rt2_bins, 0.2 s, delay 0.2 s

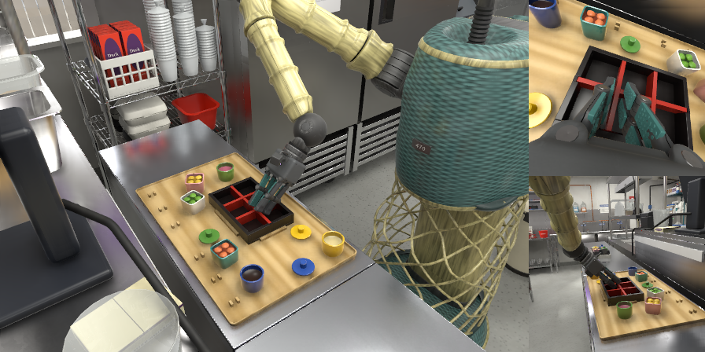R 656 -137 47, 69 -1 -73, -1 -100 1, 18. Base. Camera 1124 587 739, -45 -68 -57, -82 57 -4

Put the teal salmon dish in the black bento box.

0 139 133 149 128 128 130 214 128 128 128
